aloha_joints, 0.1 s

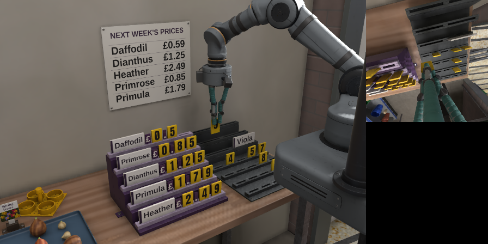R joints 59 -83 45 74 -20 72 -27, 552 44 199, 0 0 -100, 50 -86 0, 11. Torso joints 822. Base. Camera -351 717 623, 80 -48 -36, -52 -86 -2
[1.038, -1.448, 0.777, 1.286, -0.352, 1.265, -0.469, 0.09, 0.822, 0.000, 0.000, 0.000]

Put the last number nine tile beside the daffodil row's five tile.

[0.919, -1.405, 0.779, 1.154, -0.407, 1.425, -0.451, 0.00, 0.823, 0.000, 0.000, 0.000]
